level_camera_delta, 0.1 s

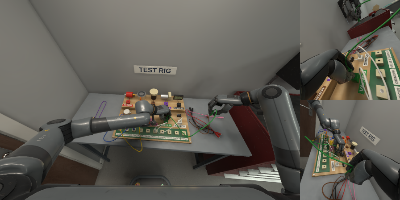R 344 454 312, -22 97 -9, -76 -11 64, 3, tips 16 36 123, 24 57 125, 6 53 124, -14 43 56. L 109 583 351, 28 96 -2, -83 23 -51, 3, tips 17 -37 123, 24 -58 125, 6 -56 124, -14 -43 56. Base. Head 0 49. Camera 644, 0 75 66, 100 0 0

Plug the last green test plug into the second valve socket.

R500500501500500500497t502514495i499489496m500496498r500500500 L498508497507500499497t503480492i499513495m500512494r500500500 B500500500
